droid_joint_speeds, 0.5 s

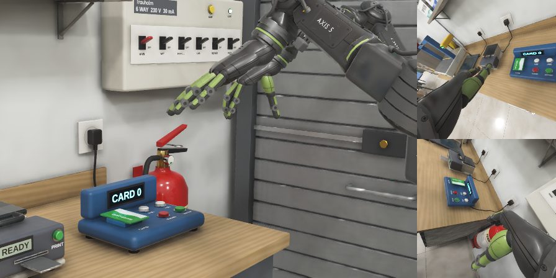R joints 0 128 14 123 103 -51 45, 414 -303 232, 0 0 -100, 100 0 0, 96, tips 15 -12 123, 21 106 124, 4 106 125, -13 107 122, -28 104 102. L joints 102 26 -68 90 67 -100 58, 541 87 274, 0 0 -100, -100 0 0, 34, tips 67 -96 79, 26 -140 101, 4 -150 106, -17 -141 101, -37 -118 91. Torso joints 360. Camera 721 1075 410, -14 -98 -17, -99 14 2

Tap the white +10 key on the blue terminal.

[0.00, 0.00, 0.00, 0.00, 0.00, 0.00, 0.00, 0.00, 0.000, 0.000, 0.000, 0.000, 0.000, 0.000, 0.000, 0.000, 0.000, 0.000, 0.000, 0.000, 0.000, 0.000, 0.000, 0.00, 0.00, 0.00, 0.00, 0.00, 0.00, 0.00, 1.00, -0.043, 0.040, 0.037, 0.005, 0.058, 0.043, 0.003, 0.221, -0.064, 0.015, 0.208, -0.036, 0.028, 0.155, -0.012, 0.000]
